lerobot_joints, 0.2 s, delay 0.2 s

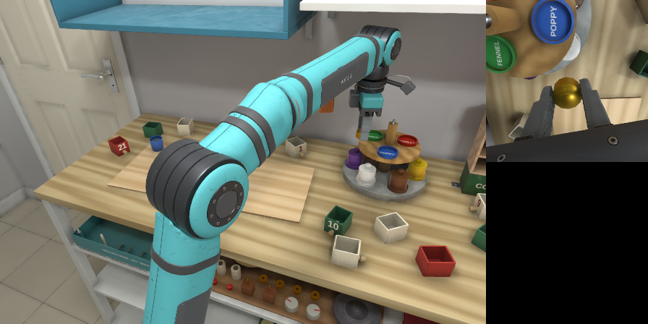R joints 39 16 72 0 93 -125, 647 -474 181, 0 0 -100, -100 7 0, 31. Camera -154 -244 641, 82 10 -57, 8 -100 -6
{"j1.pos": 39.0, "j2.pos": 15.8, "j3.pos": 71.7, "j4.pos": 0.2, "j5.pos": 92.5, "j6.pos": -125.2, "grip.pos": 28}

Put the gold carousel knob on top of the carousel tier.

{"j1.pos": 40.4, "j2.pos": 20.4, "j3.pos": 63.2, "j4.pos": 0.0, "j5.pos": 96.1, "j6.pos": -147.8, "grip.pos": 1}
